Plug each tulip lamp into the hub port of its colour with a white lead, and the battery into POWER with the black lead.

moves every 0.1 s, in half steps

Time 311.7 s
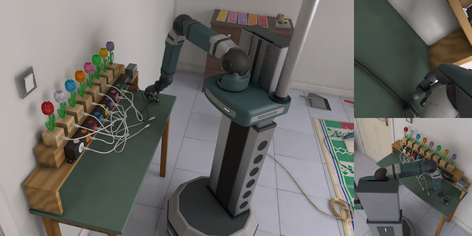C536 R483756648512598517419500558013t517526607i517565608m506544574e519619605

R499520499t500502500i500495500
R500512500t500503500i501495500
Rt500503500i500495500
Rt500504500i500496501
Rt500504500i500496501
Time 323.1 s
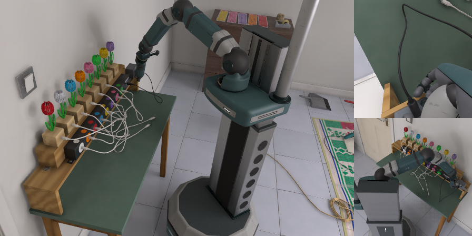C536 R460716664471555578494580441020t517523607i517571608m507544573e516600595

R507488496500502500500
R519478491500508503500
R541470474495524510500
R562470455491540514500
R574480441486554521500
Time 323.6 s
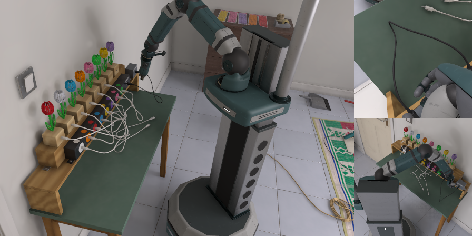C536 R471710657485557581474576441019t517523607i517571608m507544574e520590592

R573494434485564525500
R559506431482566527500
R543514428482564527500
R529520428480562529500
R520524427480560529500
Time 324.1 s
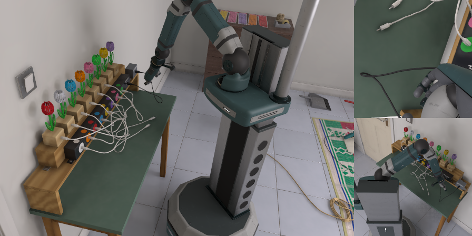C536 R485713637515570570425554462019t517523607i517571608m507544574e524580587

R513526426480558529500
R509530427479556530500
R505532425477556531500
R501532424476556530500
R498536426474554531500
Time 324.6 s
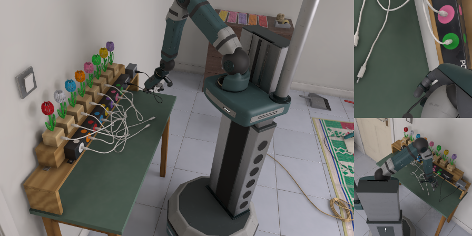C536 R488722616523588542403525501019t517523607i517571608m507544574e520581584

R496540428474552531500
R495546426472552531500
R492552429470552530500
R489560432470550530500
R487568436469548531500
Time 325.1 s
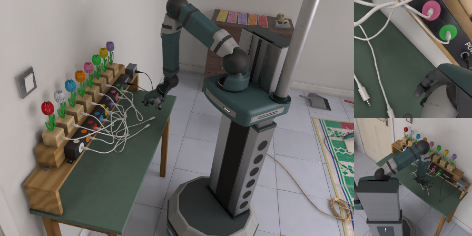C536 R486737596508599507410504544019t517523607i517571608m507544574e509593583

R483576443470544530500
R480576451472538526500
R483558467479528519500
R490536483488516511500
R495518491494506505500
